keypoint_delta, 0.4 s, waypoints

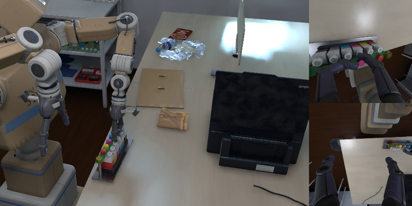R -279 708 901, 0 100 0, 25 0 97, 126, tips 0 -74 146, 0 74 147. L -137 973 1224, -8 94 -33, -23 -34 -91, 0, tips 0 0 146, 0 -12 109. Base. Camera 1094, 1 55 84, 100 -2 0

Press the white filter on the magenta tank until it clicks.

R499500500t500500500i500500500 L499516499500500501500500501t500501501i500500500 B500500500
